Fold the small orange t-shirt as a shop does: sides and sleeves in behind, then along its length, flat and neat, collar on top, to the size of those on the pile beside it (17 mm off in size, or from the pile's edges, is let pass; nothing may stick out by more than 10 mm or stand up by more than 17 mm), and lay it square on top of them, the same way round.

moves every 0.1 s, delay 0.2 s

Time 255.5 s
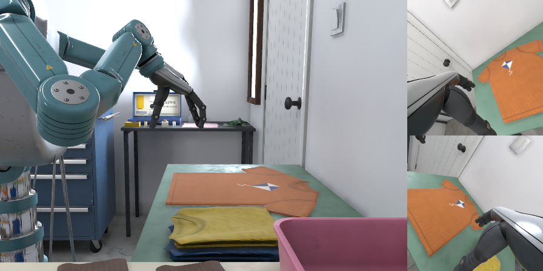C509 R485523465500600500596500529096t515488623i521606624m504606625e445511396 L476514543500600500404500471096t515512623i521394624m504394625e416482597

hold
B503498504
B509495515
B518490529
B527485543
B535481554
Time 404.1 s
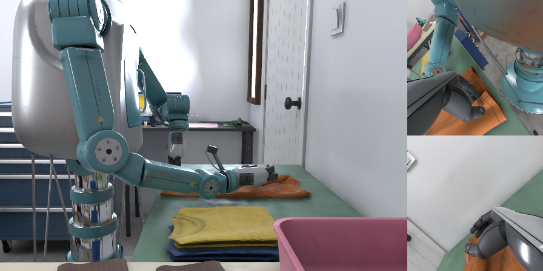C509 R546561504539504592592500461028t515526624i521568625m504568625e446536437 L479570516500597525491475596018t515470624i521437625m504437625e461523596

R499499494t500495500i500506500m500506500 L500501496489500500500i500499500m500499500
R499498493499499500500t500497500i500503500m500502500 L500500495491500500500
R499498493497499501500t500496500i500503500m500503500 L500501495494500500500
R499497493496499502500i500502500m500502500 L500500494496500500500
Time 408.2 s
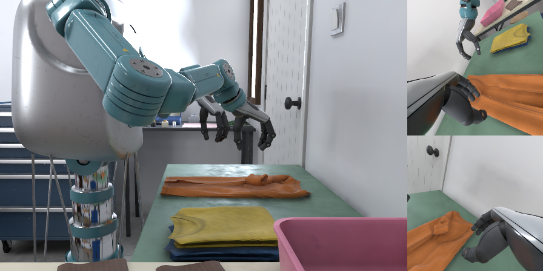C509 R532538479499597523597495524043t515518624i521576625m504575625e476501396 L512539528500600500419500559034t515478624i521429626m504429625e462519602

R493495498488494499500 L518492512500489500500t500501500i500499500m500499500e508495501
R494496498490495499500t500501500i500499500 L515494511500490499500
R495496499492496499500e508493503 L513495509500492499500
R496498499494497500500 L510496507501494500500
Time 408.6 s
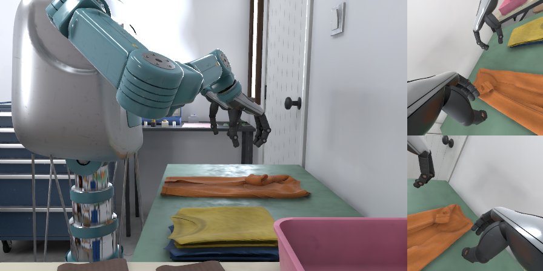C509 R530536477500600507595498532043t515518624i521576625m504575625e480499398 L519536532500600500412501547035t515478624i521428626m504428626e465517602

R498499499496498500500 L507497505500496500500
R499499500497498500500 L504499503500498500500
R499499500499499500500 L501500501
hold
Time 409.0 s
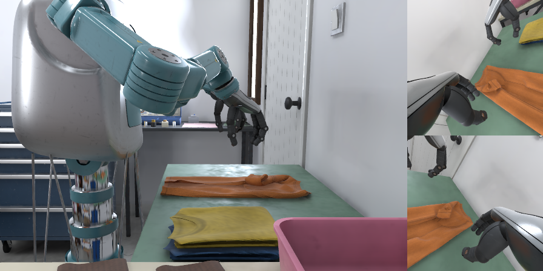C509 R529535477500600500593500536042t515518624i521575625m504575625e482497399 L522535535500600500409500541035t515478624i521428626m504428626e466517602

hold
R501500498 L505502499
R501500496 L510505499t501499500i500501500m500501500
R502500493 L516509498500501500500
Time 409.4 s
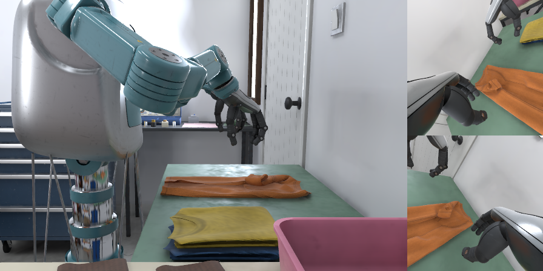C509 R529535476500600500593500536042t515518624i521575625m504575625e482497399 L523535534500600500409500541035t515478624i521428626m504428626e467517602

R502500490500499500500 L520512497t500498500i500503500m500502500
R503500488 L523515496500502500500t500495499i500504499m500502499
R503500487500498500500 L525517496t500498500i500503500m500503500
R503500486 L524518496500502499500t500497500i500503500m500502500
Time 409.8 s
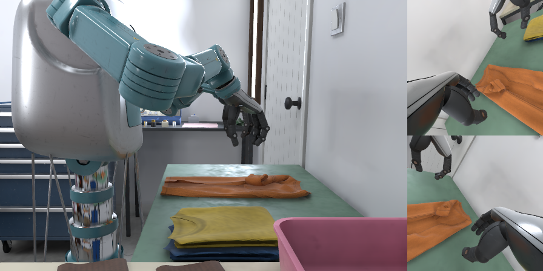C509 R530535472500600500593500537042t515518624i521575625m504575625e480496395 L533541533500600500410500543029t515475624i521431625m504430625e469517599

R503500486500499500500 L522518495500502499500t501491498i499507498m500503499
R503500486500499500500 L519518495500502500500t500499500i500501500m500501500
R504500486500498500500 L517518495500502500500t500494499i500504499m500503499
R503500486 L514518495500502499500t499503501i500498501m500501500
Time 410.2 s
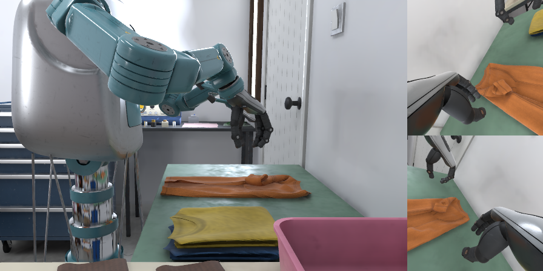C509 R531535466500600500592500539042t515518624i521575625m504575625e476493391 L542549531499600501411499545021t516471623i521435625m504433625e472517594

R503500486500499500500 L511518495499502499500t500499500i500501500
R503500486500499500500 L507518495t501491498i500506499m500503500
R503500486500499500500 L504519495500501500500t500501500i500499500m500499500
R503500486500498500500 L503519495t500494499i500503499m500502500
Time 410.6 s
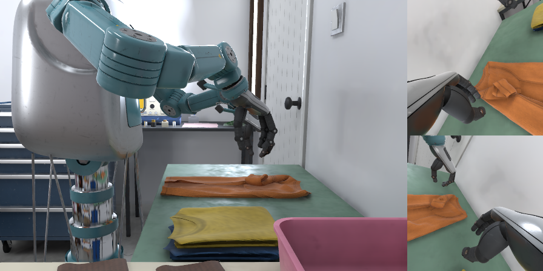C509 R532535460500600500591500541042t515518624i521575625m504575625e473490387 L546556529500600500412500547017t516468623i521437625m504434625e473518591

R503500486 L502519494t499505502i500497501m500500501
R503501488500499500500 L501517494i500498501
R502501489500499500500 L501515496
R501500492 L501511496
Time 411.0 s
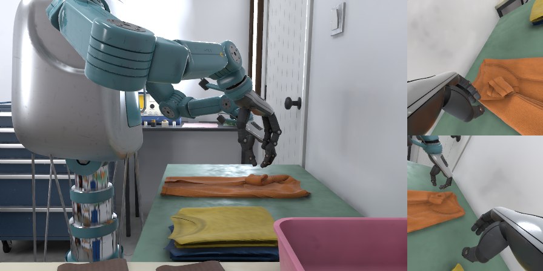C509 R534535454500600500590500543042t515518624i521575625m504575625e470488384 L547565526500600500412500548019t515470624i521436625m504435625e473520587

R501500494 L500508497t500501500
L500504499
hold
hold
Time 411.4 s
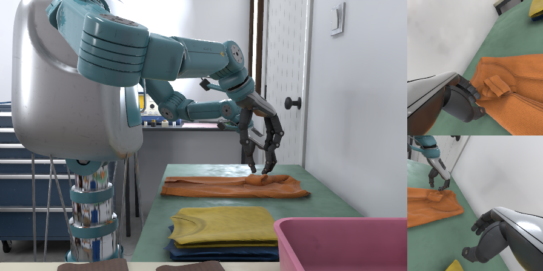C509 R534535452500600500590500543042t515518624i521575625m504575625e468487383 L547568525500600500412500548020t515471625i521436625m504435626e472521586

L500500499
L499500497
L498500495
L497500494
L497500492
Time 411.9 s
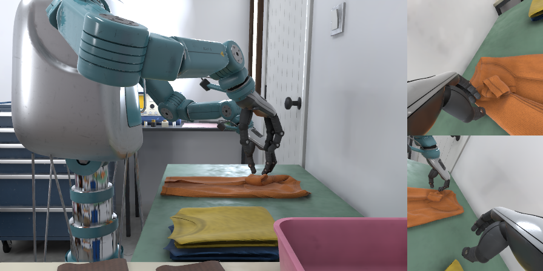C509 R534535452500600500590500543042t515518624i521575625m504575625e468487383 L547568524500600500412500548020t515471625i521436625m504435626e472521585

L496500491
L496501490
L497501490
L497500491
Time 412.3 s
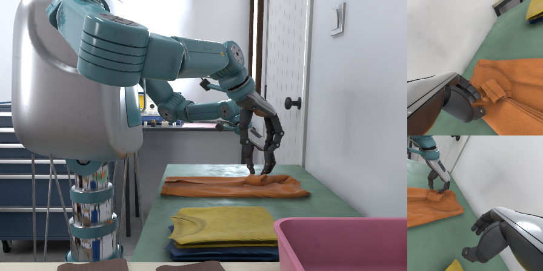C509 R534535452500600500590500543042t515518624i521575625m504575625e468487383 L545568520500600500412500548020t515471625i521436625m504435626e472522583

L497500491
L496501491
L496501491
L497500490500501500500
